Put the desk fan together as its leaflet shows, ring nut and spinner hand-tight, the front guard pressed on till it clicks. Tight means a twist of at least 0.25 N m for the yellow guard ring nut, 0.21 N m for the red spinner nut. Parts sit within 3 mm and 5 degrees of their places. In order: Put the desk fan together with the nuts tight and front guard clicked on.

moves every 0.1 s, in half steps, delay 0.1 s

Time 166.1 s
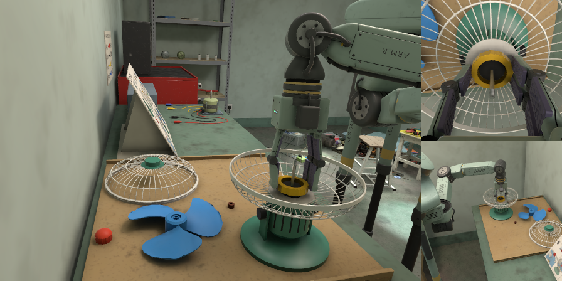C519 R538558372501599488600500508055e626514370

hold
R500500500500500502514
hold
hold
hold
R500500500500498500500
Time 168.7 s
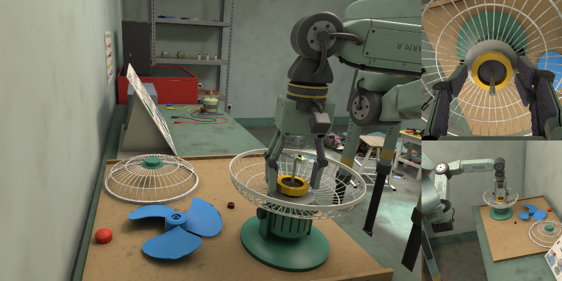C519 R539558372500600500401500488069e629506373

R500500500500396500500e500502498
R500502500500398500500
R500500500500410500500e501490504
R500498500500428500474e499510496
R500500500502460500500
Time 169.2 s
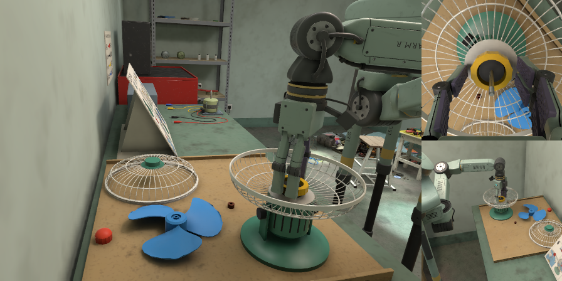C519 R539558372500600500448500415069e629504374

hold
R500500500500498500500
hold
hold
hold
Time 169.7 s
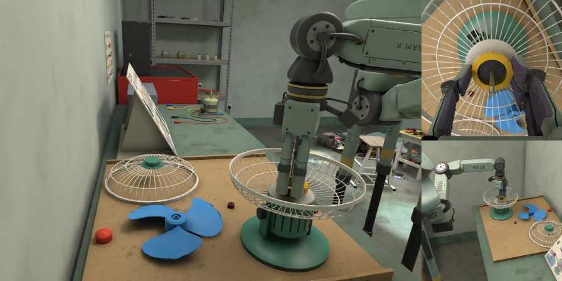C519 R539558372500600500458501409055e628506373

hold
R500500498498510500500
R500500498498550500500
R500502498500592500500
R500502498500614500500
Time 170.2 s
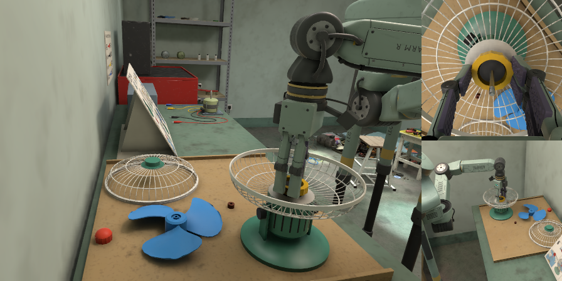C519 R539558372500600500437500423054e628507373

R500502500500616502500e495544485
R500502500500616502500
R500502500500618500500e497516494
R500502500500618500500e502502500
R500502500500618502500
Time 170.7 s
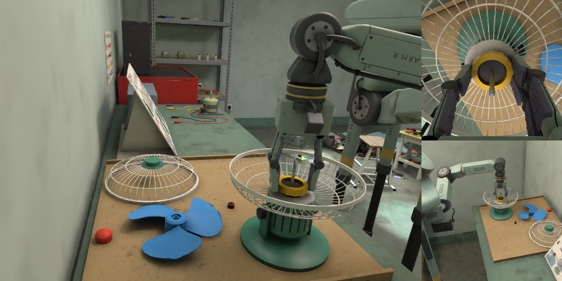C519 R538558372500600500402500520054e627515370

R500502500500618502500e504500501
R502502500500618500500
R502502502500614500500e504496501
R502502500502616500500e504496501
R502502500502616500500
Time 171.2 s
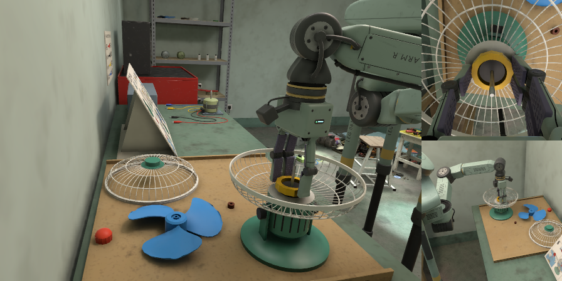C519 R538558372500600499473500596054e627515370

R502502500502616500500e502500500
R502502500502616500500
R504502499500616500500e502498502
R504502499500614500500e502496502
R504502499500614498500
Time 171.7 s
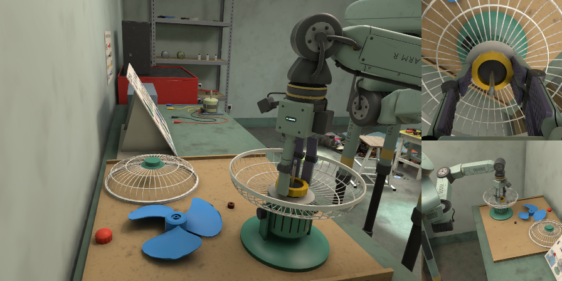C519 R538558372499600500574501568054e627516370

R504502497500616498500e500498500
R502500498500616498500
R502502498500614498500e503490504
R502500498500616500500e503490504
R502502498498616500500
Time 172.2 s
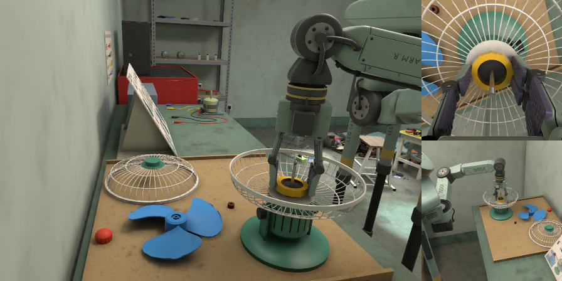C519 R538558372500600500594501466054e627516370

R502500498498618500500e500500500
R502500498500614500500e498498500
R502500498498610500500
R500500498498570500500
R500500498500526500500
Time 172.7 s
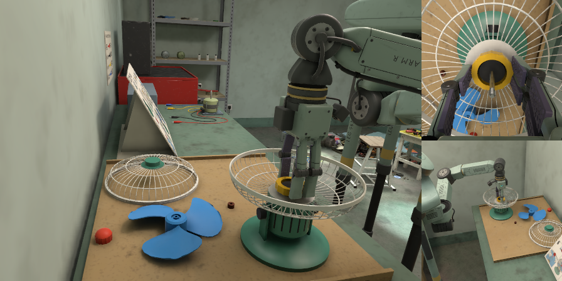C519 R539559372500600500519500402054e627518369

hold
hold
R500500498500498500514
hold
hold
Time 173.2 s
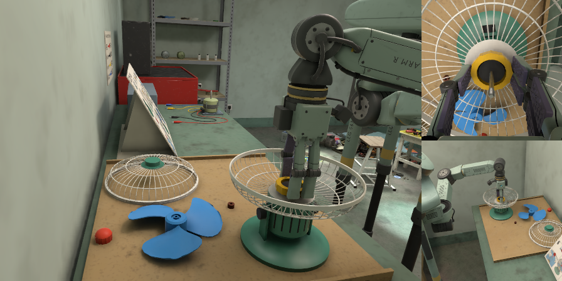C519 R539559372500600500515500401059e627519369

hold
R500500500500492500500
R500500500500454500500
R500500500500412500500
R500500500500390500500e506464511
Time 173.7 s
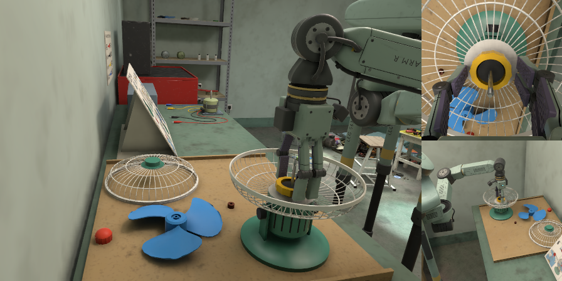C519 R539559372500600500537500407069e627518369

R500500500500386500500
R500500500500388500500
R500500500500390500500
R500500500500390500500e504476509
R500500500500390500500e501492504
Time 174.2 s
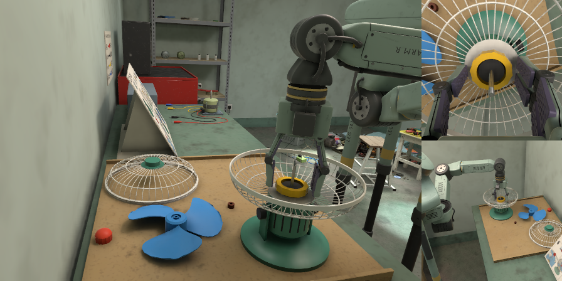C519 R539559372500600500599500487069e628508372

R500500500500388500500
R500500500500386500500e500502498
R500500500500390500500e502504498
R500502500500388500500e499510496
R500500500500388500500
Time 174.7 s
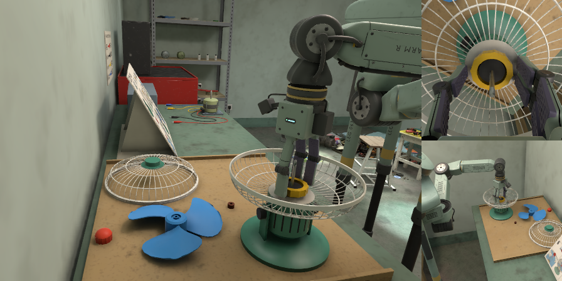C519 R539559372500600500560500580069e628507373

R500500500500390500500e500504498
R502500500500390500500e502502500
R500500500500388500500e500502500
R500500500500390500500e500498500
R500500500500390500500e500504498
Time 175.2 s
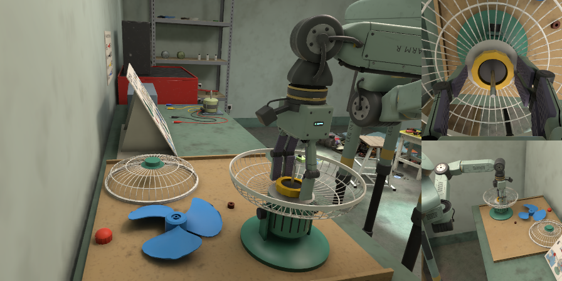C519 R539559372500600500461500592069e629507373

R500500500500388500500e500500500
R500500500500386500500e500496502
R500500500500388500500e500504498
R500500500500388500500
R500500500500390500500e498500500
